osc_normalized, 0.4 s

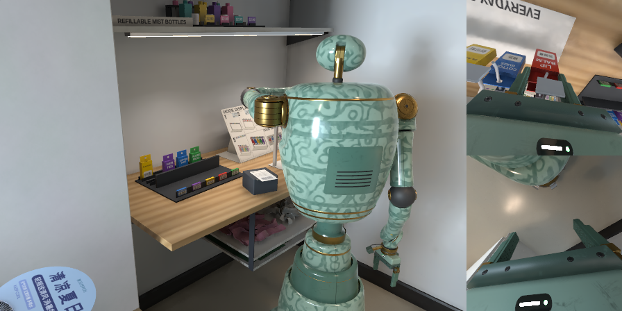R 87 -311 467, 0 0 -100, 98 18 0, 110. L 529 25 1003, 14 11 -98, -62 79 0, 54. Base. Camera -1205 494 1500, 94 -9 -33, -10 -100 1

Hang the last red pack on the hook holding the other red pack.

[0.000, 0.000, 0.000, 0.000, 0.000, 0.000, -1.00, 0.003, 0.000, -0.004, 0.000, 0.000, 0.000, -0.21, 0.000, 0.000, 0.000]
